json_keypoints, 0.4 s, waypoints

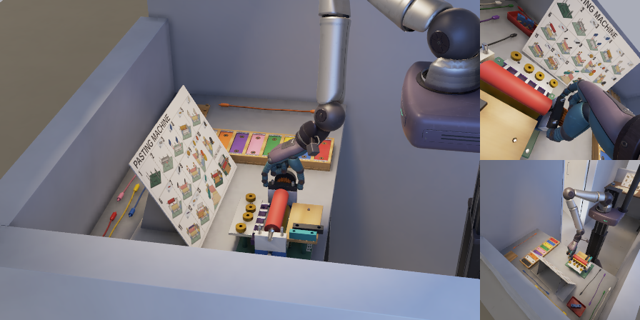R 435 -41 113, 0 0 -100, 100 0 0, 52, tips 14 1 124, 14 91 125, 6 45 63, -10 43 56, -22 41 51. Base. Camera 221 1437 1156, 18 -82 -54, -98 -20 -3
{"arm": {"points": [435.3, -40.6, 232.5, 399.1, -40.7, 112.6, 470.9, -40.9, 112.4], "thumb": [13.7, 1.0, 123.9], "index": [14.3, 90.8, 125.3], "middle": [6.5, 44.7, 62.8], "ring": [-10.1, 42.9, 55.9], "little": [-21.8, 41.5, 51.1]}, "base": [0.0, 0.0, 0.000]}

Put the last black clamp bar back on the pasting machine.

{"arm": {"points": [412.2, -6.2, 280.4, 371.3, -6.3, 160.5, 452.6, -6.6, 160.3], "thumb": [14.7, -5.5, 123.9], "index": [15.3, 98.3, 125.3], "middle": [6.5, 43.3, 71.1], "ring": [-10.0, 40.2, 63.9], "little": [-21.9, 40.2, 55.4]}}
